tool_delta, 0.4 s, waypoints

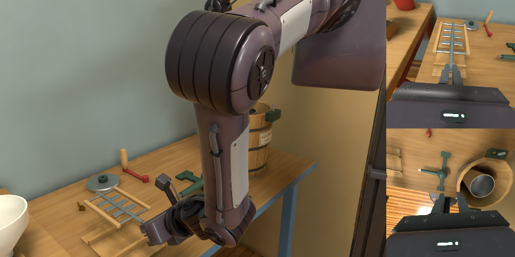R 77 187 1009, 0 100 0, 44 0 90, 30. L -117 458 597, -62 54 57, 68 0 73, 7. Base. Camera 573, -1 34 94, 100 2 0

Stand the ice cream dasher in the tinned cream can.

R500500500 L500500500500500501493 B500500497
